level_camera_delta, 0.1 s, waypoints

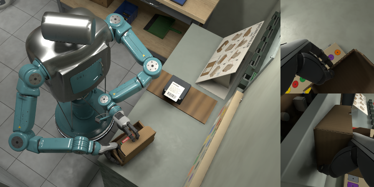R 2 1340 331, 55 62 -56, 76 -8 65, 5, tips 14 33 125, 20 52 126, 4 54 125. L 58 1185 394, 57 48 -67, -31 88 37, 6, tips 13 -38 122, 21 -58 125, -1 -60 126. Base. Camera 2209, 7 88 47, 100 -8 0

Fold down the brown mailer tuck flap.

R500514498496499497495t502514496i500492497m500498498 L506526494502499501548t502524501i501469499m505475497 B500500500
